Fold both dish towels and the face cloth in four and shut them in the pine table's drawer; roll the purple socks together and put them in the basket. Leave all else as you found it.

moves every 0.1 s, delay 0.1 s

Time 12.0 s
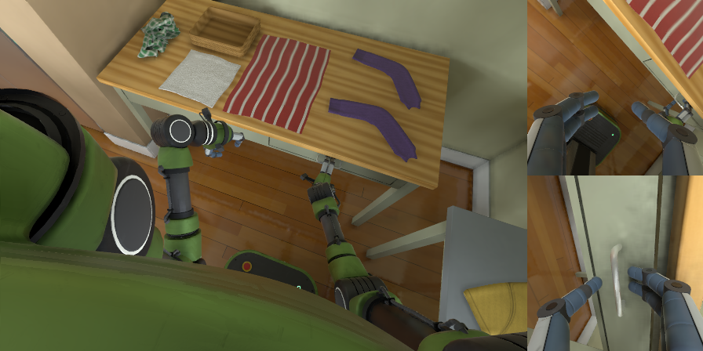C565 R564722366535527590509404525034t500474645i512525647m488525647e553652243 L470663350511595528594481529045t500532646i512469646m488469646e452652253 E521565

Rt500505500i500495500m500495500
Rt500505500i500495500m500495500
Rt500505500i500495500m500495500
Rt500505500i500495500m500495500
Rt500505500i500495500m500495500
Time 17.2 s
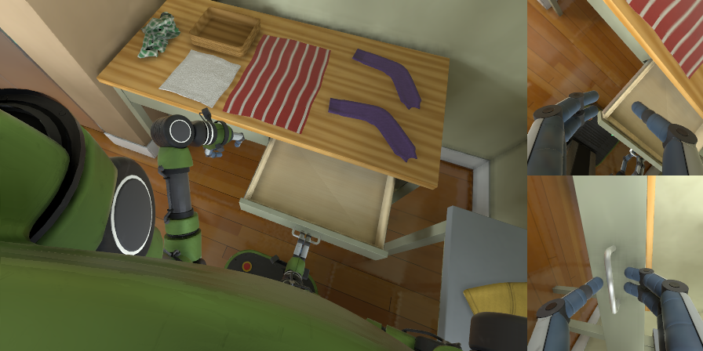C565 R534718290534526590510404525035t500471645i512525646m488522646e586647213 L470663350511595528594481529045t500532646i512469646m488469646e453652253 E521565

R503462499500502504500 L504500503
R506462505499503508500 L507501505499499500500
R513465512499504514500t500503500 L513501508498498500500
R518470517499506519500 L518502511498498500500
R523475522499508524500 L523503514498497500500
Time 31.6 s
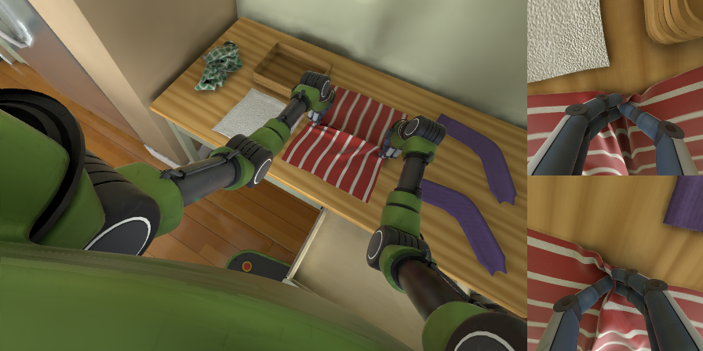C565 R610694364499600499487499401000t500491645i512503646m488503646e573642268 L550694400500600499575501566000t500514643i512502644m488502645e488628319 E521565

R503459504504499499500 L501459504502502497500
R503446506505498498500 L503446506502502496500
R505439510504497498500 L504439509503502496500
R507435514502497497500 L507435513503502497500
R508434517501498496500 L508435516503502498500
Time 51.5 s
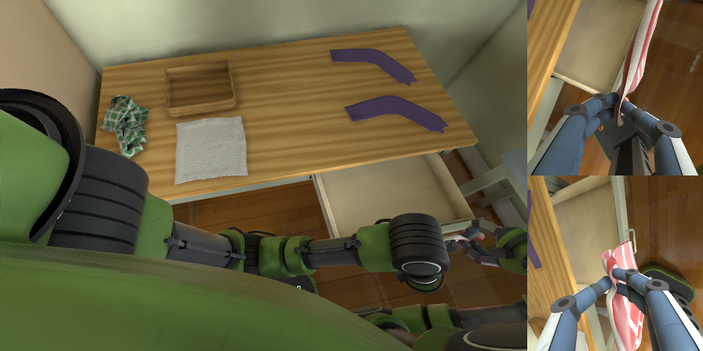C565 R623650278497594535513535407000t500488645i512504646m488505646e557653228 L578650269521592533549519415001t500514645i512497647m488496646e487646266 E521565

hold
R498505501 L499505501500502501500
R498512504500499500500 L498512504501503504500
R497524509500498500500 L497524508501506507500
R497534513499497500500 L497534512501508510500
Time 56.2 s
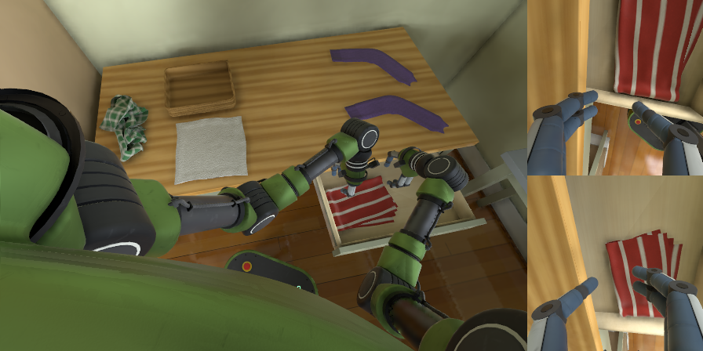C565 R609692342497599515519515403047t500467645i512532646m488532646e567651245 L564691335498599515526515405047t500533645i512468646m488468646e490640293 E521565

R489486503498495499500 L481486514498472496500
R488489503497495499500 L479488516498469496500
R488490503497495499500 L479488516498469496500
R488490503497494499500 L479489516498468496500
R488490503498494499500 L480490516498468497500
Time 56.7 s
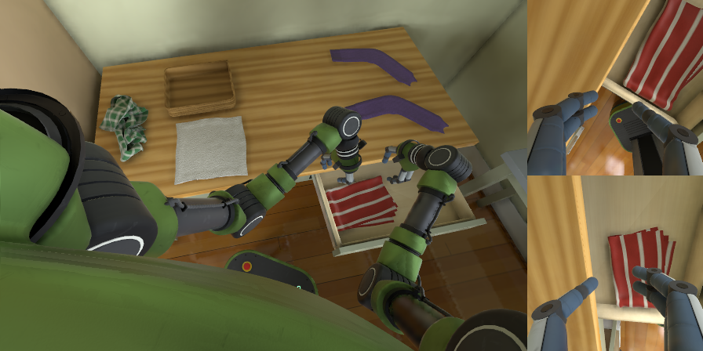C565 R605686343498599511526511404047t500467645i512532646m488532646e567650248 L557685340497599511563510423047t500533645i512468646m488468646e483644292 E521565

R488490504498495499500 L480491516498468497500
R488490504498495499500 L480491516498469497500
R488491504497495499500 L479491517498469497500
R488491503497494499500 L479491517498469498500
R488492503497494499500 L479492516498468499500
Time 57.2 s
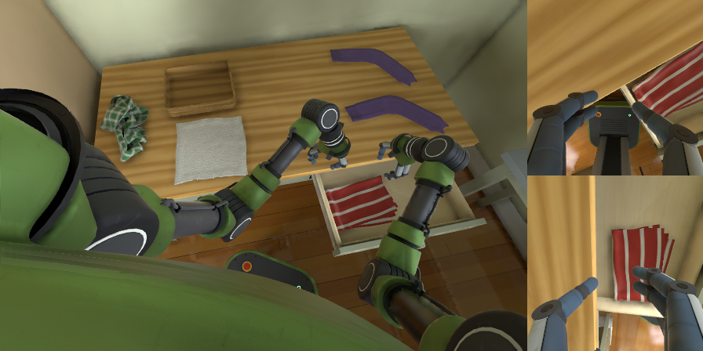C565 R600682345499600507534507406047t500467645i512532646m488532646e567649250 L548681347498600506592504461047t500532645i512468646m488468646e475647291 E521565

R488491503498495499500 L480492516499468499500
R489492503498495499500 L480493516499468499500
R488492503498495499500 L480493516498469499500
R488492503497494499500 L480493516498469499500
R488492503497495499500 L480493516498469500500
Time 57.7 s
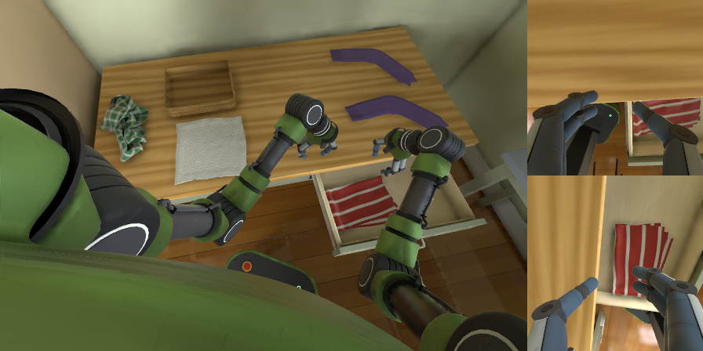C565 R596678346500600504542503409047t500467645i512532646m488532646e567648254 L540678355498600502600502508047t500532645i512468646m488468646e471648289 E521565

R490493503498495500500 L481495514499471500500
R491494503498496500500 L484495513499475500500
R493495502498497500500 L488496509499481500500
R495496501499498500500 L492497506499487500500
R497498500 L495498503500493500500
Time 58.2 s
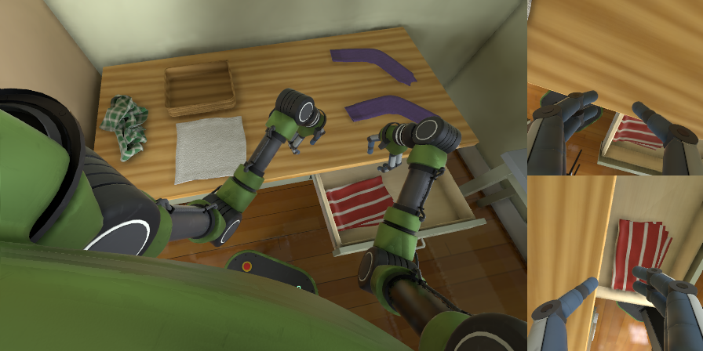C565 R591676348500600500548500412047t500467645i512532646m488532646e567647257 L532676361499600498588502547047t500532645i512468646m488468646e469649288 E521565

R498499500500499500500
R499499499
hold
hold
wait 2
L500499499
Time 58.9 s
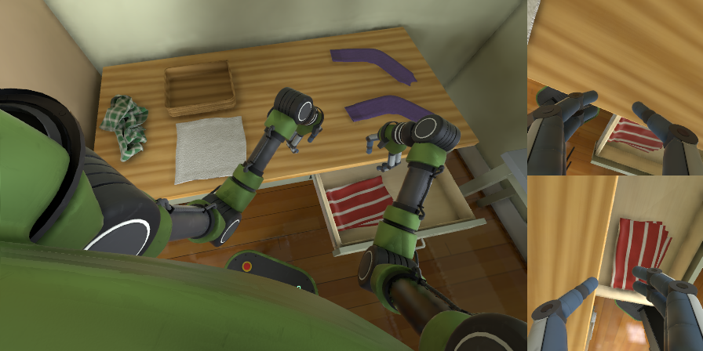C565 R591675348500600499549499413047t500467645i512532646m488532646e567647257 L531675362499600498585502552047t500532645i512468646m488468646e468649288 E521565

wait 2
B498502502
B493509509
B485519519
L496499498500500500500 B477529529
B470538538
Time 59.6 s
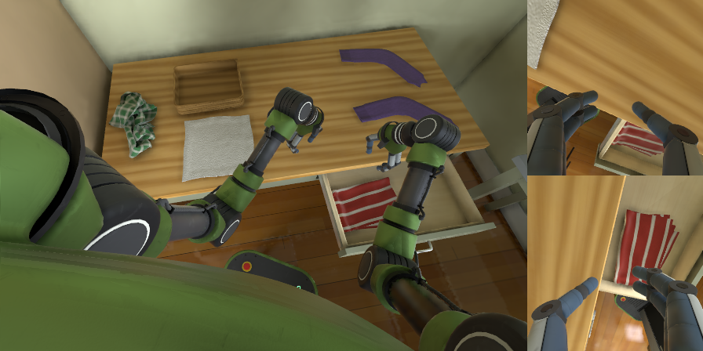C565 R589676347500600499549499413047t500467645i512532646m488532646e567647256 L530676361498600498585503552047t500533645i512468646m488468646e468649289 E521565

B464544544
B460548548
B459550551
B459550552
B460547550
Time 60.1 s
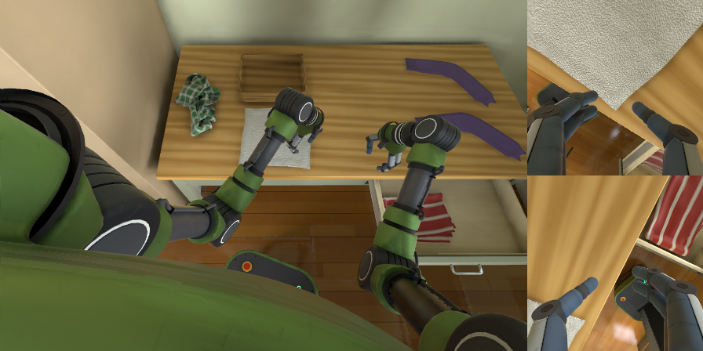C565 R591675347500600499549499413047t500467645i512532646m488532646e572647256 L531675361498600498585503552047t500533645i512468646m488468646e473649290 E521565

B463544545
L501499499 B469538539
B476531532
B483522523
B491512512
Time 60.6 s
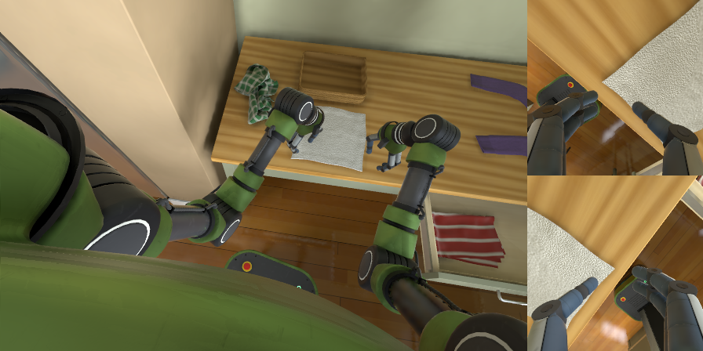C565 R592675348501600499549499413047t500467645i512532646m488532646e571647257 L532675362499600498585502552047t500532645i512468646m488468646e472649290 E521565

hold
hold
hold
hold
hold
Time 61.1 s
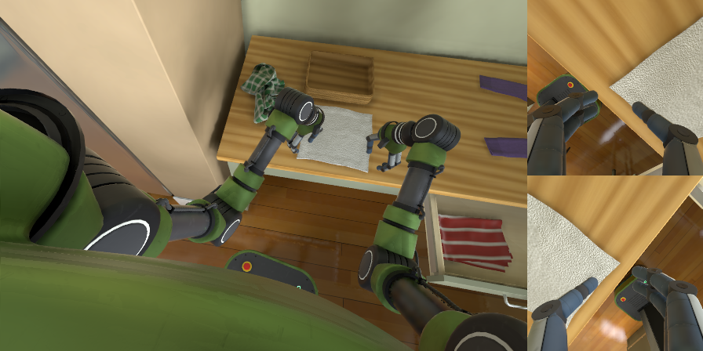C565 R590676348500600499549499413047t500467645i512532646m488532646e567647257 L531676362498600498585503552047t500532645i512468646m488468646e468649288 E521565

hold
hold
hold
hold
hold
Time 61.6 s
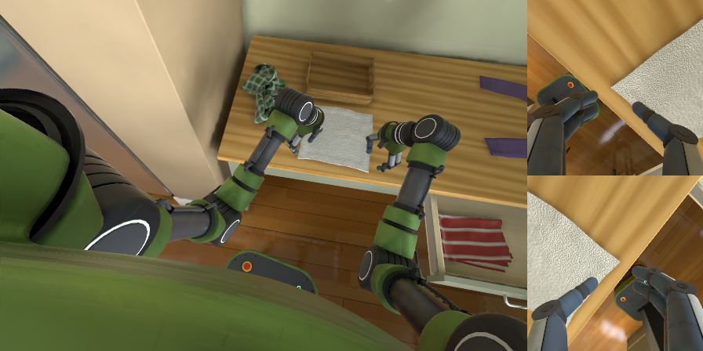C565 R591675348500600499549499413047t500467645i512532646m488532646e567647257 L531676362498600498585503552047t500532645i512468646m488468646e469649288 E521565

hold
R499505499 L499505499
R499512500 L500512499500499500500
R499523501 L501523499501498500500
R499531502 L502531499501497500500
R499534501 L502535498
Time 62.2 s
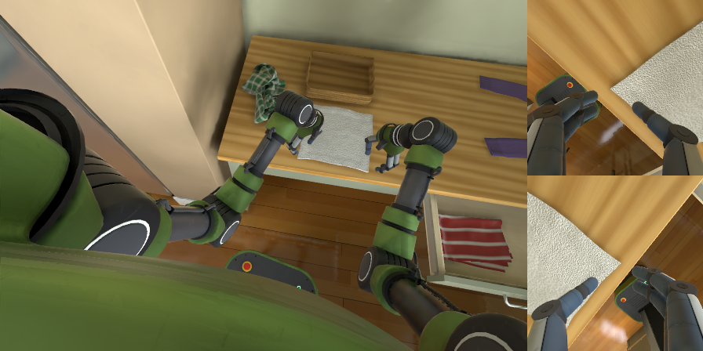C565 R591679348500600499549499413047t500467645i512532646m488532646e567647257 L532679362498600498585503553047t500532645i512468646m488468646e468649288 E521565

R499533500 L501533498501498499500
R499527500500500499500 L501527498
R499521500 L500521499
R499514500 L500515499
R500509499500500500500 L499510499
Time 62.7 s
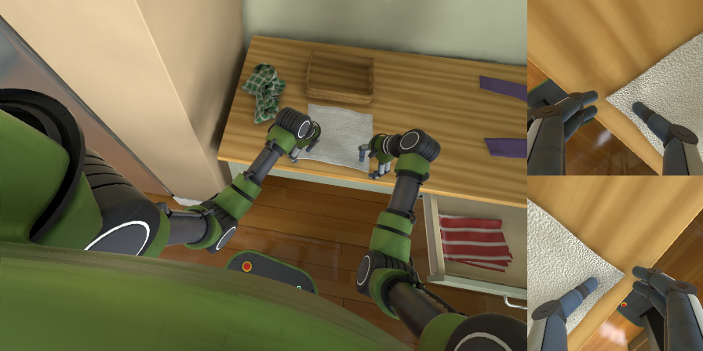C565 R591692349501600499550498413047t500467645i512532646m488532646e566648255 L532692361499600499583501555047t500532645i512468646m488468646e466650285 E521565

R500505499 L499505499
hold
Lt500501501
Rt500499501
hold
Rt500503501i500496500m500496500 L499504499t500497501i500504500m500504500
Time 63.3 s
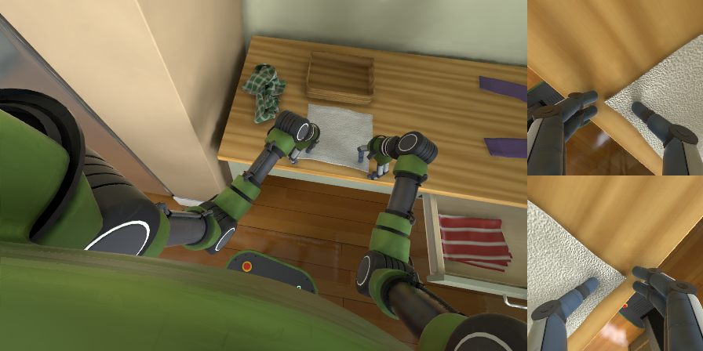C565 R591694350500600500550500413047t500468645i512532646m488532646e567648255 L533694362500600500583500555046t500532645i512468646m488468646e466650285 E521565

R499504500498500499500t500504501i500495500m500495500 L500505500498500502500t500496500i500505500m500505500
R499504501497501499500 L501505500498500503500t500495500
R499505501t500505500i500495500m500495500 L501505500i500505500m500504500
R499505501t500505500i500495500m500495500 L501505500498500503500t500496500i500505500m500504500
R499505501498500499500i500495500 L501505500t500496500i500505500m500504500
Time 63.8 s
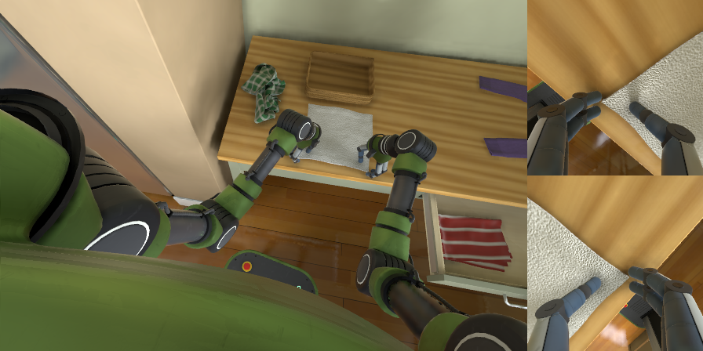C565 R590694350501600499549499413037t500472645i512526646m488526646e567648256 L534694363499600500584501555037t500528645i512474646m488474646e467650286 E521565

R499505500t500504500i500495500m500496500 L501505500i500505500m500504500
R499505500t500504500i500495500m500496500 L501505500t500497501i500505500m500504500
R499505500t500503501i500495500m500496500 L501505500t500497501i500505500m500504500
R499505501t500503501i500495500m500496500 L501505500i500505500m500504500
R499505501t500503501i500495500m500496500 L501505500498500502500t500497501i500505500m500504500
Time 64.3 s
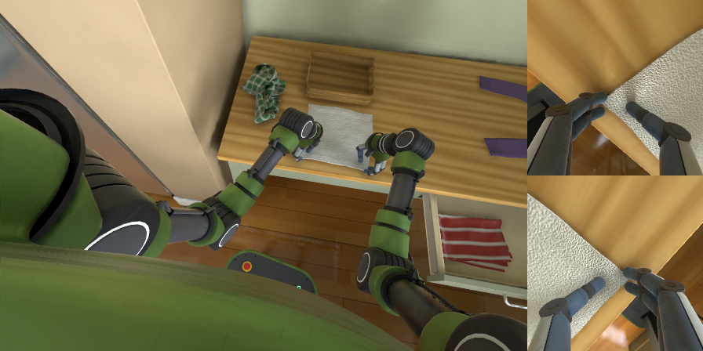C565 R590694352501600499549498413025t500477645i512518646m488520646e567648257 L535694363498600499584502555025t500523645i512481646m488480646e468649287 E521565

R499505501497500499500t500503500i500495500m500496500 L501505500t500497501i500505500m500504500
R499505501t500503501i500495500m500496500 L501506500t500497501i500505500m500504500
R499505501t500503501i500495500m500496500 L501506500t500497501i500505500m500504500
R499505500t500503501i500495500m500496500 L501506500499500502500t500497501i500505500m500504500
R499505500t500503501i500495500m500495500 L501506500t500502501i500505500m500504500
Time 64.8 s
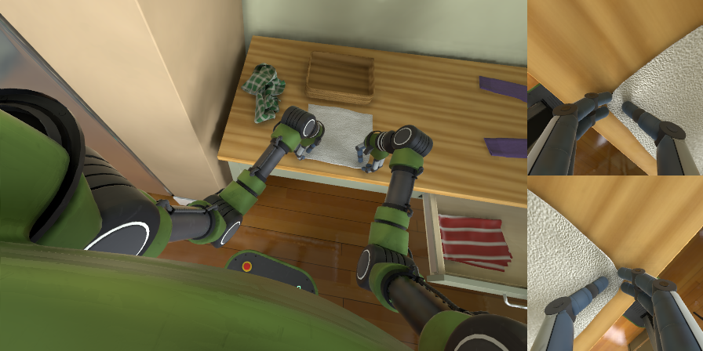C565 R589694353501600497549497413013t500483645i512511647m488514646e567647259 L536694364498600499584502555014t500517645i512488647m488485646e469649288 E521565

R499505500498500499500t500498501i500495500m500495500 L501506500498500503500i500506500m500505500
R499506501i500495500m500495500 L501506500i500506500m500505500
R499506501497500499500i500495500m500495500 L501505500i500506499m500505500
Ri500494500m500495500 L500505500i500506500m500505500
Rm500495500 Li500505500m500505500
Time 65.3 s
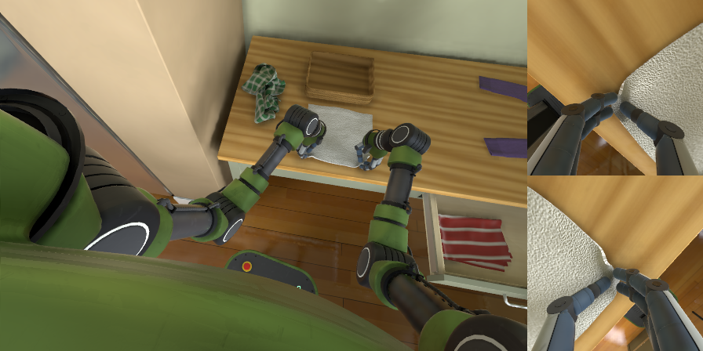C565 R589694354502600496550495413003t500486644i512505647m488507647e567647260 L537694365496600498583505555004t500515644i512495647m488491647e471648290 E521565

Rm500495500 Lm500505500
Rm500494500 Lm500505500
Rt500507498i500490495m500491496 Lt500504502
Rt500519491i500481489m500483490 Lt500493498i500510495m500508496
Rt500527485i500475485m500478485 Lt500482492i500519490m500516491
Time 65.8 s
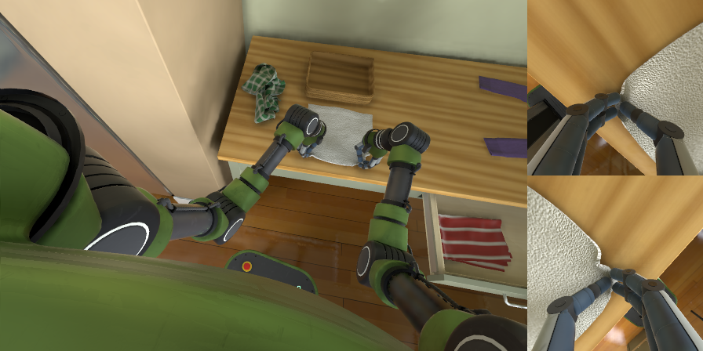C565 R588694354502600495550495413000t500486643i512501647m488502647e567646261 L537694365496600498583505555000t500515643i512499647m488497647e471648290 E521565

R500504498m500479487 L499505499t500474486i500523485m500521486
Li500519488m500518489
Rm500481488 Lt500480489
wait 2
L496498497t500485492i500513491m500511493
L494492495500499500500t500501500i500494499m500493500
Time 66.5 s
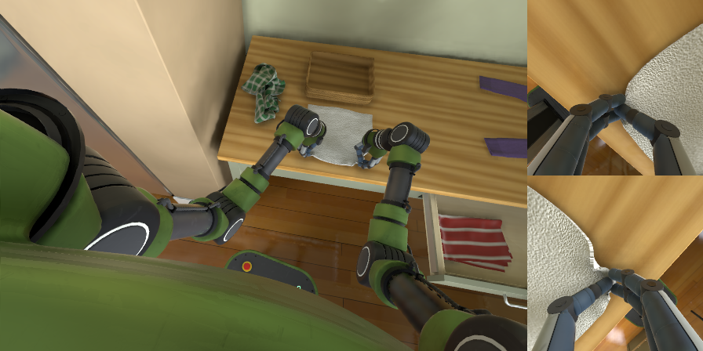C565 R588694354502600495550495413000t500488643i512499646m488500645e567646260 L537695365496600497584505555000t500507640i512505644m488504643e471648290 E521565

L491486493500499499500t500519504i500477502m500475503
L490481493501499498500t500525505i500472503m500469503
L490481493501500498500i500470503m500473503
L491483494i500481501
hold
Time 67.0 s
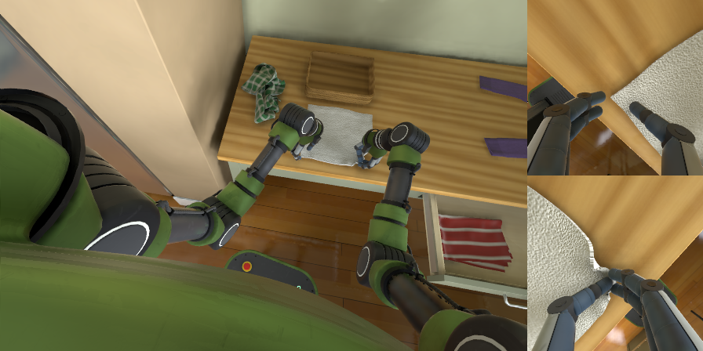C565 R588694354502600495550495413000t500488643i512499646m488500645e567646260 L533689362498600498583503556039t500530645i512475647m488473647e468649287 E521565

L497495498t500502500
hold
L500499499
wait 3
L500500500
L501500500
hold
hold
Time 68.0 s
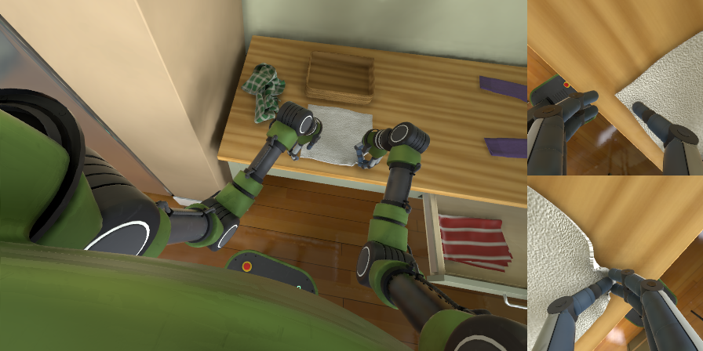C565 R588694354502600495550495413000t500488643i512499646m488500645e567646260 L532687361498600498583503555047t500533645i512469647m488469647e467650286 E521565

hold
L503502502501500500500t500504500i500496500m500495500
L507505504501500499500t500505500i500494500m500494500
L511510506
L512513507501500499500
L508516505
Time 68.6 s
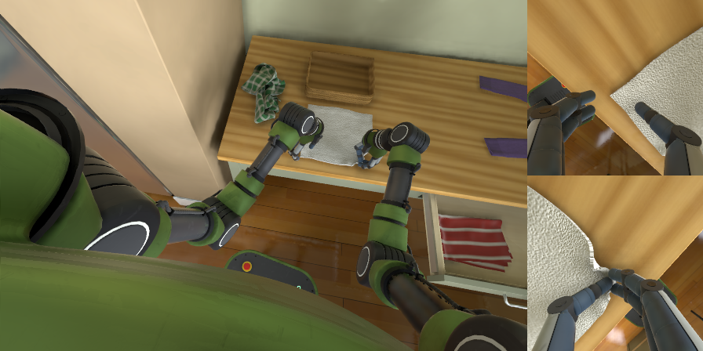C565 R588694354502600495550495413000t500488643i512499646m488500645e567646260 L535688363498600499583502555055t500537645i512464647m488464647e468649287 E521565

L504516503
L501513501
L500509500
L500505499
L499505499t500502501
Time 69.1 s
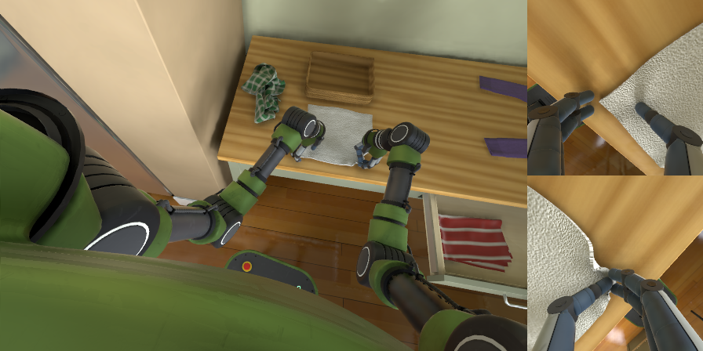C565 R588694354502600495550495413000t500488643i512499646m488500645e567646260 L537694364499600500583501555056t500536645i512463647m488463647e469649288 E521565

Lt500503501
hold
Lt500504501
Lt500497501i500504500m500504500
L500505500t500496501i500505500m500505500
L501505500498500502500t500495500i500505500m500505500
L501505500498500503500t500495500i500505500m500505500
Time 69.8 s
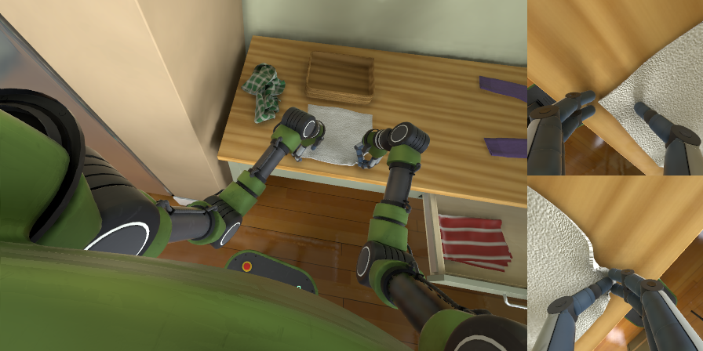C565 R588694354502600495549495413000t500488643i512499646m488500645e567646261 L537694365500600501583500555052t500535645i512466647m488466647e469649288 E521565

L501505500t500495500i500505500m500505500
L501505500i500505500m500505500
L501506500t500496501i500505500m500505500
L501506500t500496501i500505500m500506500
L501506500498500502500t500496501i500505500m500505500
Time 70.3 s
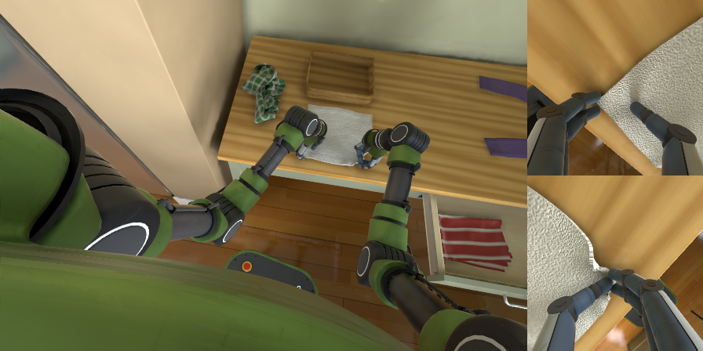C565 R588694354502600495550495413000t500488643i512499646m488500645e567646260 L539694366499600500583501555039t500529645i512473647m488473647e471648290 E521565

L501506500t500496501i500505500m500506500
L501506500t500496501i500505500m500506500
L501506500t500496500i500505500m500506500
L501506500t500496500i500505500m500506500
L501506500t500496501i500505500m500506500
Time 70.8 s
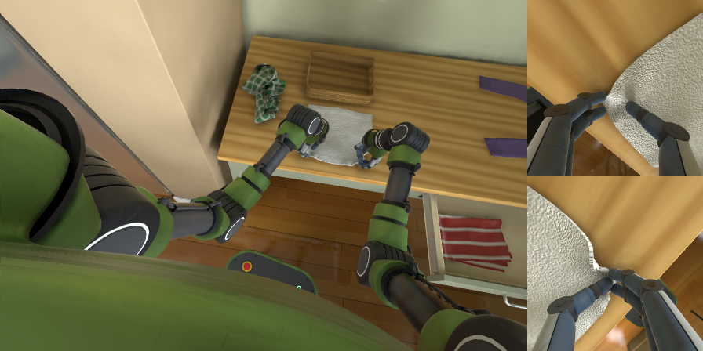C565 R588694354502600495550495413000t500488643i512499646m488500645e567646260 L540694367499600500583501555024t500522645i512480647m488481647e472648291 E521565

L501506500t500497501i500505500m500506500
L501506500498500502500t500497501i500505500m500506500
Lt500496501i500505500m500506500
L501506500498500503500i500505500m500506500
Lt500502501i500506500m500507500
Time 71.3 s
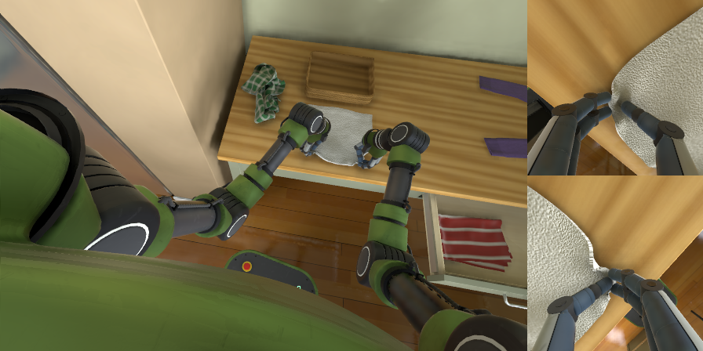C565 R588694354502600495550495413000t500488643i512499646m488500645e567646260 L542694368498600499583502555011t500516645i512487647m488490647e473647292 E521565

L501507500i500506499m500507499
L501507500498500502500i500506500m500507499
Li500506500
Li500506500
Lt500503501i500502499m500503499
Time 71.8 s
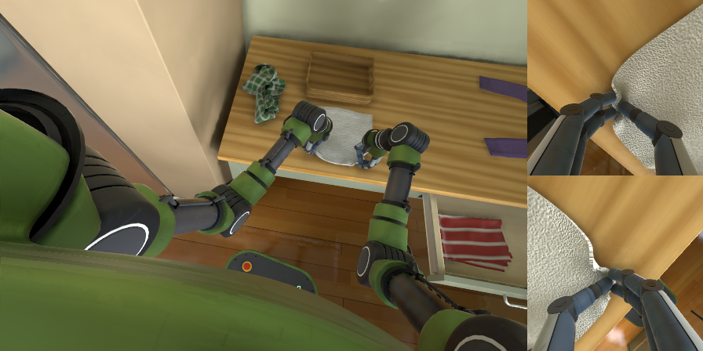C565 R588694354502600495549495413000t500488643i512499646m488500645e567646261 L543694368496600498583504555001t500513644i512494647m488496648e475646294 E521565

Lt500492497i500510495m500511495
Lt500481491i500518490m500520489
Lt500473485i500523486m500526484
L498505498t500474486
Li500518489m500525485
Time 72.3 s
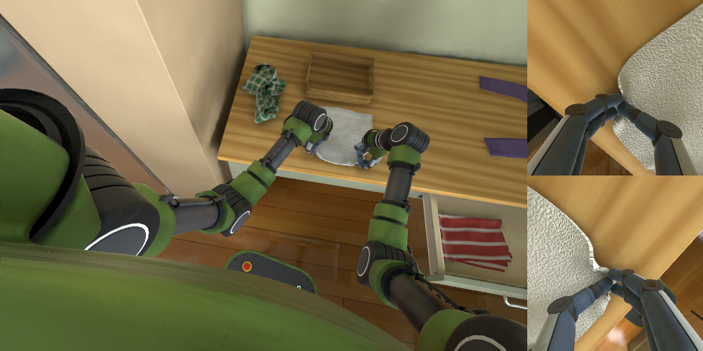C565 R588694354502600495549495413000t500488643i512499646m488500645e567646261 L543694368496600497583505555000t500512643i512503643m488497647e475646294 E521565

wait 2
R500500498 L498501498
R500496497 L498497497
R500488497 L499489497
R499480496i500478486 L499480497i500514491
R499474497 L499474497
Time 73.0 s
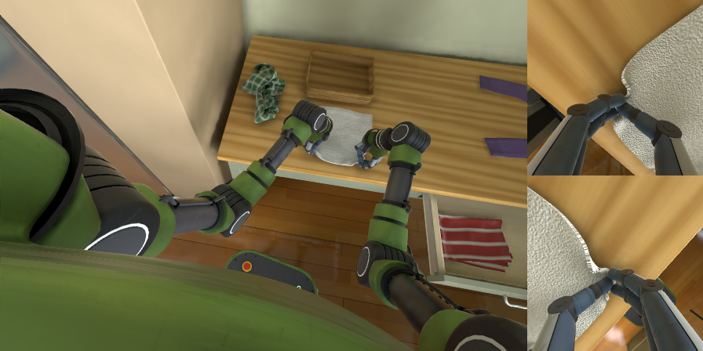C565 R588693353502600495549494413000t500488643i512499646m488500645e566646260 L542693367495600497583506555000t500511643i512506642m488497647e475646293 E521565

R499473497t500524487 L499473497
R499478498 L500478497
R499484498 L500484498
R499491499 L500491499
hold
